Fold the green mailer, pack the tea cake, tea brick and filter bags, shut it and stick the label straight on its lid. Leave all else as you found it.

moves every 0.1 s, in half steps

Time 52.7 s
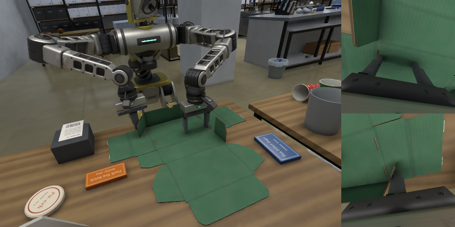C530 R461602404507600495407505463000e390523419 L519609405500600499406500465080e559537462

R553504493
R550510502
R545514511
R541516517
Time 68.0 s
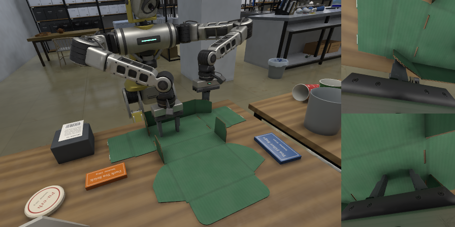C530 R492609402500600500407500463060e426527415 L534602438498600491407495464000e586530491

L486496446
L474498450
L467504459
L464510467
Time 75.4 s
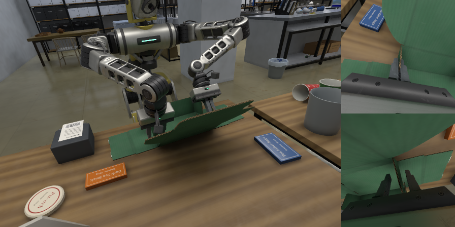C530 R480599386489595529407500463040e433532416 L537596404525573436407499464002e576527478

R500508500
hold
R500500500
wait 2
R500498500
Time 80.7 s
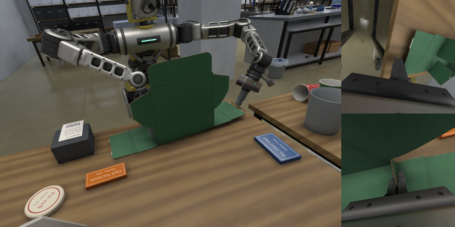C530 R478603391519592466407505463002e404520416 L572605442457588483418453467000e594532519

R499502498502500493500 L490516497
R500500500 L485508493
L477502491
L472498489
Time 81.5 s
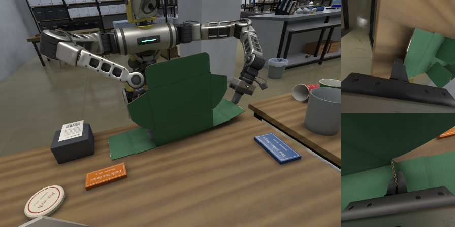C530 R477604390517592465406504465002e403520416 L564606439457589483418454467000e594532516

R511500507499496503500 L467484487
R513502506498496501500 L466482485
R511506507498496501500 L466480485
L467478487499500503500
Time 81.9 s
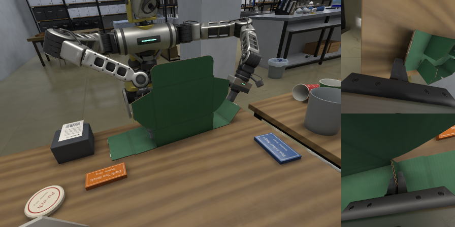C530 R477604390514592463406500465002e407519415 L557601436457589483418454467000e593530513

L467476487498500505500
L467470487498500507500
L467466487497500508500e497486493
L477478491
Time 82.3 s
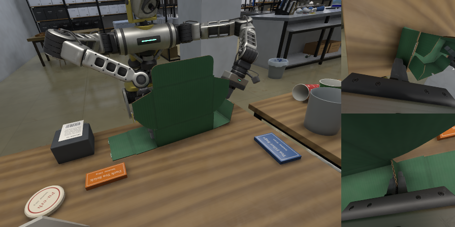C530 R478604390514592463407500464002e407520415 L551595434453587481420450468000e593528512

L490492495499500503500
R503502503
hold
L502502499499500503540
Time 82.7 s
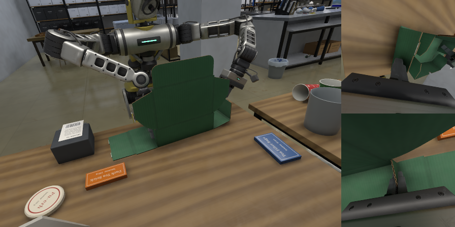C530 R478604391514592463407500464002e407520415 L550594434453586481420449468000e593528512

L505506502498500507540
L507510502495500510540
L493502494493500511517
L475490486493500509500
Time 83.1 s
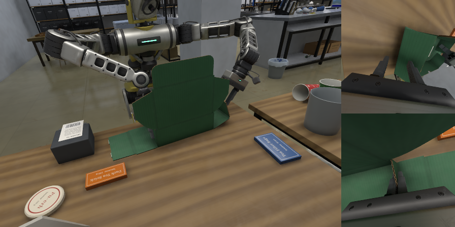C530 R478604391514592463407500464002e407520415 L550595434447582479423443470050e593530513

L462486480489500506500
L457486478484500504500
L454486475482500498500
L451488472483500494500
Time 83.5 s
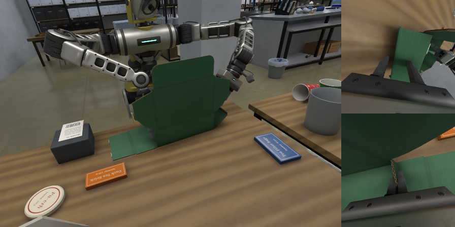C530 R478604391514592463407500464002e407520415 L541592429446579470425439476050e593530512

L443486468483500494500
L441486469483500494500e492482467
L452490482485500493500e493478477
L468494495484498491500
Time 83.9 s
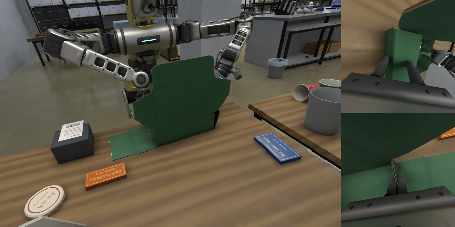C530 R478604391514592464407500464002e407519415 L530589423449577461422440484050e591527506

L480502499485496484500
L488506496491494476500
L493510494497492469500
L497510493499488464500
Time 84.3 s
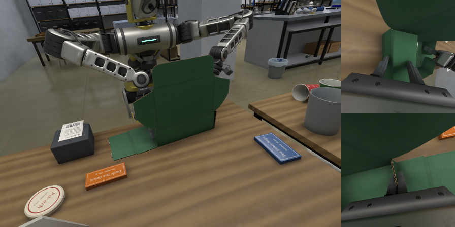C530 R478604391514592464407500463002e407519415 L527589423464581453413452485050e589521501

L499508492501486463500
L501508491501484463500
L503510490504484466500
L503512492509484469500
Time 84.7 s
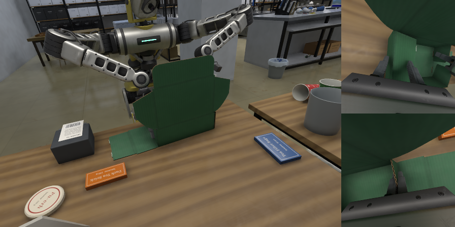C530 R478604391514592463407500463002e407519415 L526591421492587451406477474050e583516490

L504508494507490480500
L501504497
hold
hold
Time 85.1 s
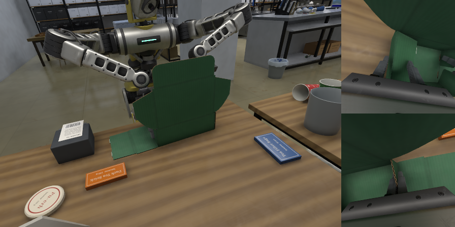C530 R478604391514592463407500463002e407519415 L527591421502589454406486470050e579514485

L502506499503498497500
L501510497503496492500
L503514497504494488500
L503518497506492487500
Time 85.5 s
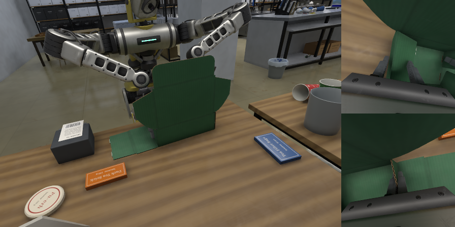C530 R478604391514592463407500463002e407519415 L527592420507589455406491467050e577513482

L503520497507494489500
L504522499505494492500
L504526500506496493500
L504530500506496493500
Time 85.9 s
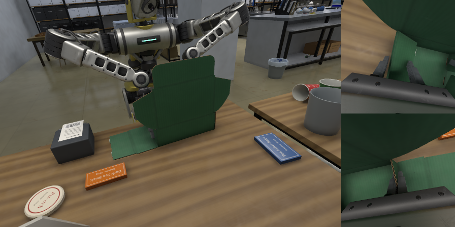C530 R478604391514592463407500463002e407520415 L526593420514589457407497464050e574513479

L504534500
R501502497 L501502497501500502500
hold
L502504499
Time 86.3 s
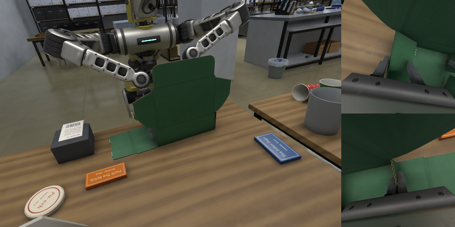C530 R478604391514592463407500463002e407520415 L526593420513589457407496463050e574513479

hold
hold
hold
L504508500505500496460
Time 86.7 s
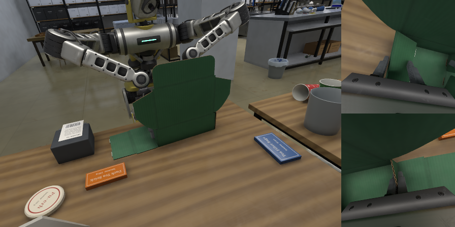C530 R478604391514592464407500463002e407519415 L526593420514589457407497463050e574513479

L507510502507500495460
L508514503505500496460
L508520505506500498460
L510524505
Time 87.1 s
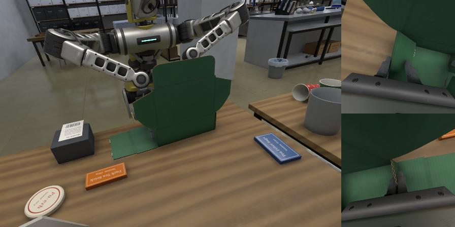C530 R478604391514592464407500463002e407519415 L527593420515589458407499463039e573513478

L513532506
L515540507
L516550509
L518558508
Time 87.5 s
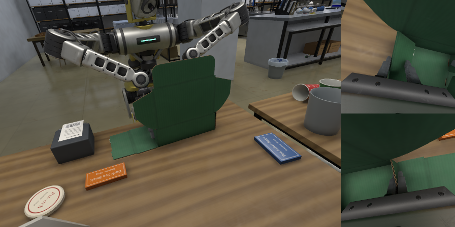C530 R478604391515592463407500463002e407520415 L527593420515588456407498464037e574513479

L521566509
L523572510
L526576512
R503504497 L502504495502500499500
